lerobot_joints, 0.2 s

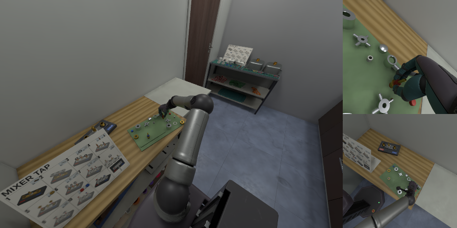R joints 74 64 38 71 2 32 -67, 520 -437 46, 3 0 -100, 100 6 3, 10, tips 15 33 124, 24 57 125, 6 58 125, -10 41 63, -21 39 57. Torso joints 685. Base. Camera -6 87 756, 46 -56 -68, -77 -64 0
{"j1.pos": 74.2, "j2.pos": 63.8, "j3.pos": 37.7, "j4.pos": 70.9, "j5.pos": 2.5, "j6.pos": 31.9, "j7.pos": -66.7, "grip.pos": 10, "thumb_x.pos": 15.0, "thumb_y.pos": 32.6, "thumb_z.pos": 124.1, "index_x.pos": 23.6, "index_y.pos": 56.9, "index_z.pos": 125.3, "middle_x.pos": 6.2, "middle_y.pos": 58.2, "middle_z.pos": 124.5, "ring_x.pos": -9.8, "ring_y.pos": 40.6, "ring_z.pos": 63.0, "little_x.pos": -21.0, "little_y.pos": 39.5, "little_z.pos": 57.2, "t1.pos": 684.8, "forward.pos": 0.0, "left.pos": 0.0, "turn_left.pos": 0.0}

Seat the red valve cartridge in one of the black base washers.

{"j1.pos": 74.3, "j2.pos": 62.2, "j3.pos": 37.8, "j4.pos": 71.0, "j5.pos": 2.7, "j6.pos": 33.0, "j7.pos": -65.9, "grip.pos": 0, "thumb_x.pos": 16.0, "thumb_y.pos": 39.5, "thumb_z.pos": 122.1, "index_x.pos": 22.7, "index_y.pos": 52.6, "index_z.pos": 124.0, "middle_x.pos": 6.2, "middle_y.pos": 56.7, "middle_z.pos": 123.5, "ring_x.pos": -9.9, "ring_y.pos": 40.7, "ring_z.pos": 60.8, "little_x.pos": -20.5, "little_y.pos": 39.4, "little_z.pos": 56.0, "t1.pos": 684.8, "forward.pos": 0.0, "left.pos": 0.1, "turn_left.pos": 0.0}
